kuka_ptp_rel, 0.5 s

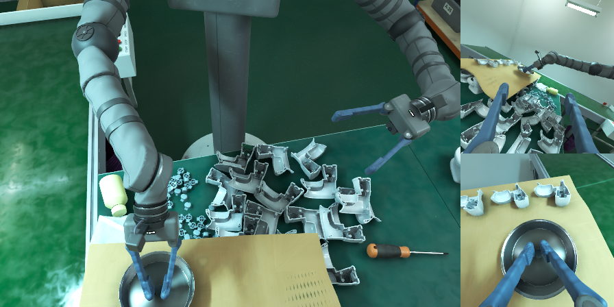R joints 75 3 -83 43 -146 57 22, 826 -10 134, 64 12 -76, 23 -97 4, 13. L joints -15 51 20 103 -67 70 -83, 479 361 252, 56 -83 -8, -79 -56 24, 124. Camera 980 165 872, -57 -9 -82, -16 99 0

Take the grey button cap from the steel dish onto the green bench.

R: PTP_REL {A1 4.22, A2 10.11, A3 -1.32, A4 19.39, A5 0.01, A6 8.29, A7 0.81}
R: GRIP(10.5)
L: PTP_REL {A1 7.11, A2 7.39, A3 -12.47, A4 4.68, A5 -6.77, A6 -1.13, A7 3.08}
L: GRIP(84.0)
